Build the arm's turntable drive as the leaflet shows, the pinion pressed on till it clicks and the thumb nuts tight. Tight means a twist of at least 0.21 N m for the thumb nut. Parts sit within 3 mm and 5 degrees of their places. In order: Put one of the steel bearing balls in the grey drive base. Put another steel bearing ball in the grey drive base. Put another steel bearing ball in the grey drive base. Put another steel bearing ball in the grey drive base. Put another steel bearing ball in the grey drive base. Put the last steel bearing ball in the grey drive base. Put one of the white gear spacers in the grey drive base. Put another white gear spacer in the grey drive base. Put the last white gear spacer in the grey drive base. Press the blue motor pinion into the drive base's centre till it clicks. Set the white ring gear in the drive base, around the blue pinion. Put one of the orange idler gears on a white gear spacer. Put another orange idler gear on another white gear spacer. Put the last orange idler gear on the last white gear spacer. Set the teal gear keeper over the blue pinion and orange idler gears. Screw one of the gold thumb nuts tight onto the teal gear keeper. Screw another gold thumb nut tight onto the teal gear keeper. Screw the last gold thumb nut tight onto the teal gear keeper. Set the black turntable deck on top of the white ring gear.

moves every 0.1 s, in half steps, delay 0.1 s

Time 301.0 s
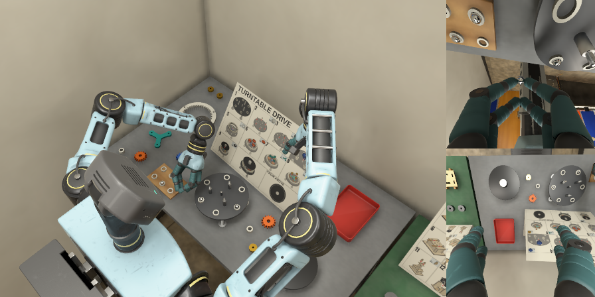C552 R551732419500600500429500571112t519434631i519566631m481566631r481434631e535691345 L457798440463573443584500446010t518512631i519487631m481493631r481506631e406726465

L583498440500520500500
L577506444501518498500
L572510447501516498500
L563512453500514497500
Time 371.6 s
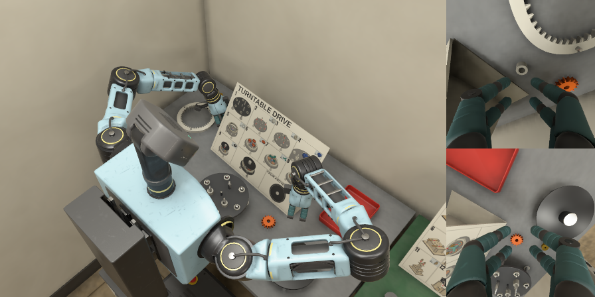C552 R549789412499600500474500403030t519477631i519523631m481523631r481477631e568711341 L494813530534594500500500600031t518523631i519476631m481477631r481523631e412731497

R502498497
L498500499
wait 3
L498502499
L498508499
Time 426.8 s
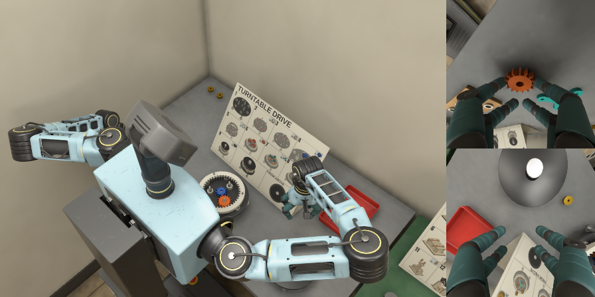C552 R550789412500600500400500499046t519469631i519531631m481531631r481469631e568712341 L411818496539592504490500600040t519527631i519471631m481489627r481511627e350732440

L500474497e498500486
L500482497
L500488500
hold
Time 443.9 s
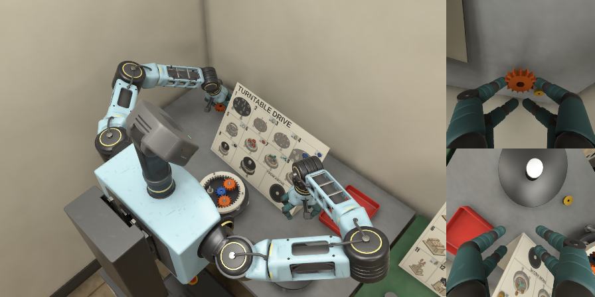C552 R550789412500600500400500499046t519469631i519531631m481531631r481469631e568712341 L486808549516592536409500541040t519528631i519471631m481489627r481511627e417726498

L402460411497438500500
L419464396497438500500
L450470379499438502500
L476474369499438502500
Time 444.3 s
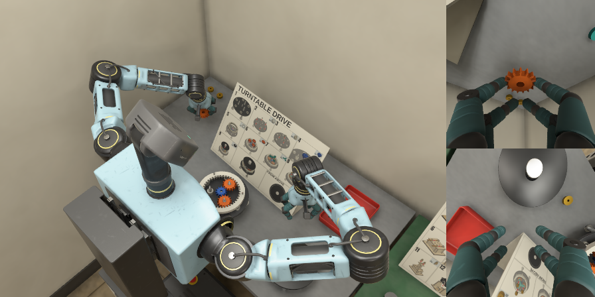C552 R549789412500600500400500499046t519469631i519531631m481531631r481469631e568712341 L469802535504592539400501506040t519528631i519471631m481489627r481511627e399722495

L498480364499438502500
L510484361499438502500
L519486360499438502500
L520486358499438502500
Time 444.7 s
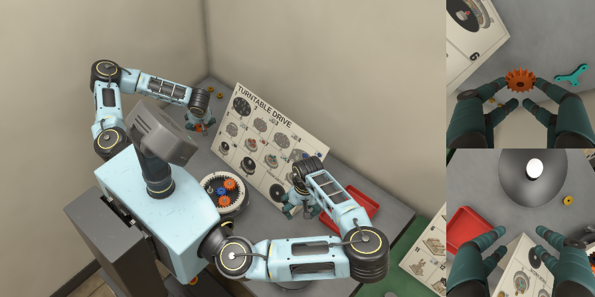C552 R550789412500600500400500499046t519469631i519531631m481531631r481469631e568712341 L468798512490592538404501471040t519528631i519471631m481489627r481511627e400722496

L520486358496438499500
L520486358492438497500
L519486360489438494500e575494505
L519486360488438493500e572492503
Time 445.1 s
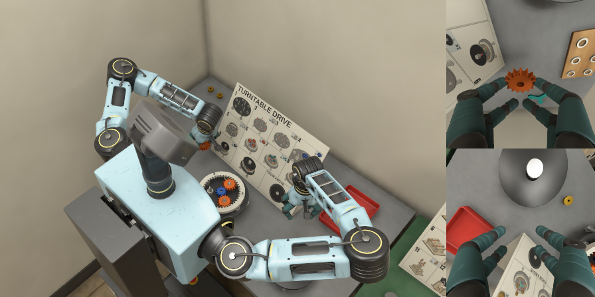C552 R550789412500600500400500499046t519469631i519531631m481531631r481469631e568712341 L471796485478593528424502436040t519528631i519471631m481489627r481511627e415722498

L517486361491438493500e575494498
L517486361495440496500
L518488367499442502500
L518488377501446506500
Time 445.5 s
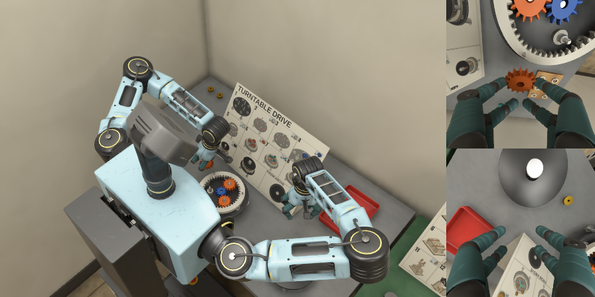C552 R550789412500600500400500499046t519469631i519531631m481531631r481469631e568712341 L473794465474595518447502415040t519528631i519471631m481489627r481511627e425721497

L514492394501454508500
L511496415500462510500
L506506444500476510500
L502514471499486507500
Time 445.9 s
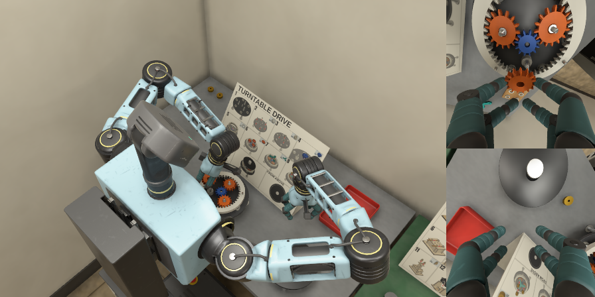C552 R550789411500600500400500499046t519469631i519531631m481531631r481469631e568712341 L475793448465593512470501405040t519528631i519471631m481489627r481511627e440723494

hold
L498508496
hold
L498500499
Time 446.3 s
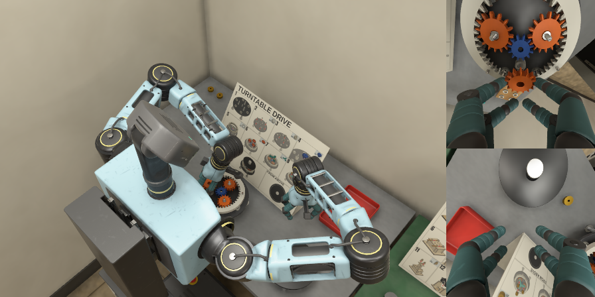C552 R550789412500600500400500499046t519469631i519531631m481531631r481469631e568712341 L475795445463592510474500403040t519528631i519471631m481489627r481511627e444725492

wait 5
L497500500
hold
hold
L497504500
L498508499
L498514499
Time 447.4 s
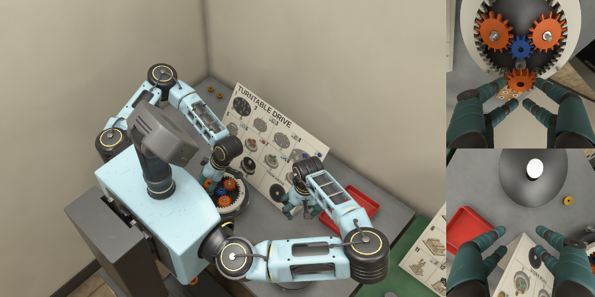C552 R550789411500600500400500499046t519469631i519531631m481531631r481469631e568712341 L475795446463592510474500403040t519528631i519471631m481489627r481511627e444725493

L498518499
L497518500
L498518499
L498514499
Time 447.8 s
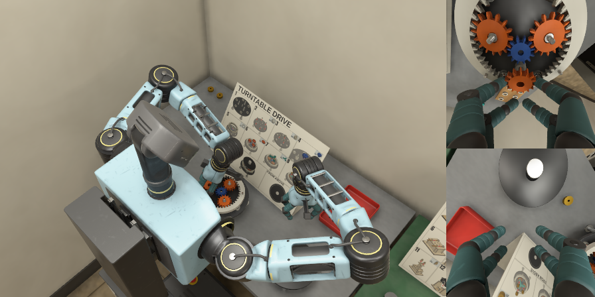C552 R550789411500600500400500499046t519469631i519531631m481531631r481469631e568712341 L475798446462592510474500403040t519528631i519471631m481489627r481511627e444726492

L498512499
L498512499
L497512500
L497512500
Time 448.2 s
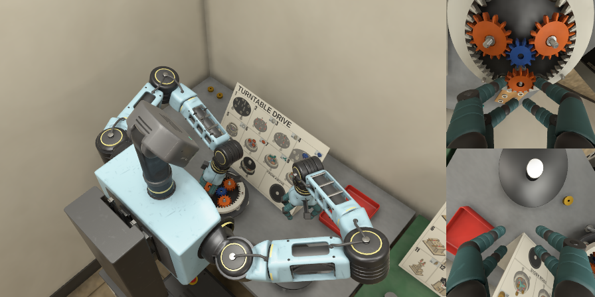C552 R550789411500600500400500499046t519469631i519531631m481531631r481469631e568712341 L475800445463592510474500403040t519528631i519471631m481489627r481511627e445728492

L497514500
L498514499
L498512499
hold
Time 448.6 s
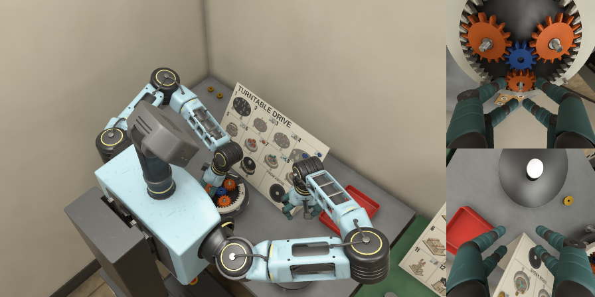C552 R550789411500600500400500499046t519469631i519531631m481531631r481469631e568712341 L475802446463592510474500403040t519528631i519471631m481489627r481511627e445729492

hold
hold
Lt500491498i500515496
Lt500497500i500505499
Lt500501500i500499500m500499500r500501500
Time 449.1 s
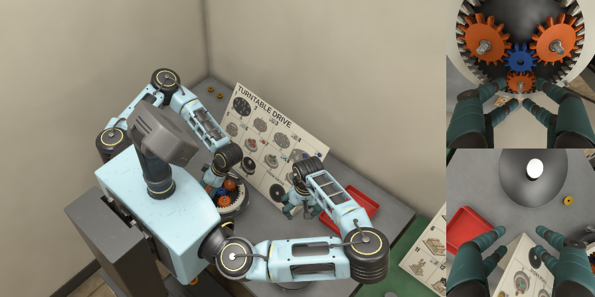C552 R550789411500600500400500499046t519469631i519531631m481531631r481469631e568712341 L475803445463592510474500403041t519528631i519471631m481489627r481511627e445729492

Lt500503500i500497500m500497500r500503500
Lt500504500i500496500m500495501r500505501
hold
Li500498500m500492501r500508501
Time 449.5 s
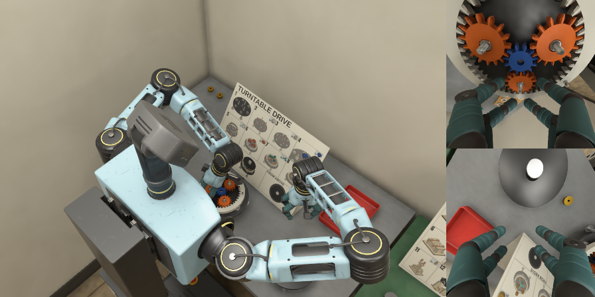C552 R550789411500600500400500499046t519469631i519531631m481531631r481469631e568712341 L475803445463592510474500403048t519532631i519468631m481486627r481514627e445729492

Lt500499500i500502500m500487502r500513502
Lm500487503r500513503
Lm500490502r500510502
L497494500r500506502
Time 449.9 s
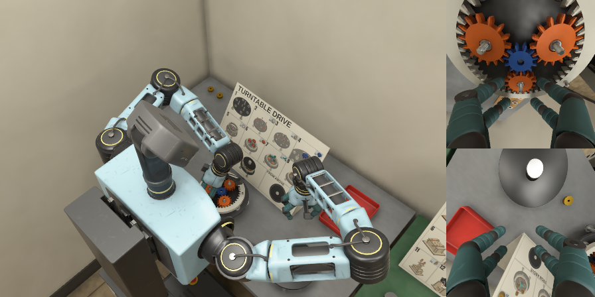C552 R550789411500600500400500499046t519469631i519531631m481531631r481469631e568712341 L475803445463592510474500403047t519532631i519468631m481474630r481526630e445729492

L497486500m500497501
L497476500m500498501
L492466507r500501500e485476509
L484462520500498497500m500499500e469470511
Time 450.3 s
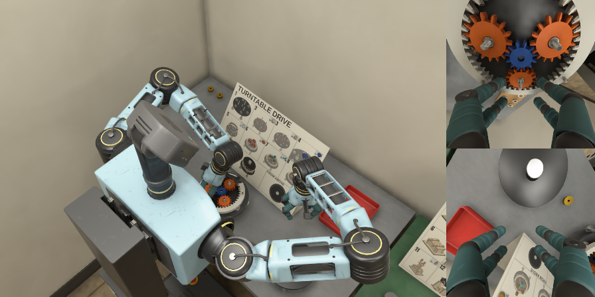C552 R550789411500600500400500499046t519469631i519531631m481531631r481469631e568712341 L475801446463592510474500403047t519531631i519469631m481470631r481530631e445728492

L467472542498496493500
L450486567497496490500
L435496589497494488500
L425500602498494486500
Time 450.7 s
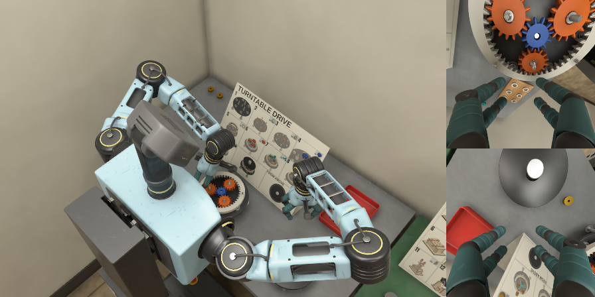C552 R550789411500600500400500499046t519469631i519531631m481531631r481469631e568712341 L470797454467594508476500403047t519531631i519469631m481469631r481531631e435724496

L420502608498494486500
L419504609498494486500
L421508611498494486500
L421512611498494486500
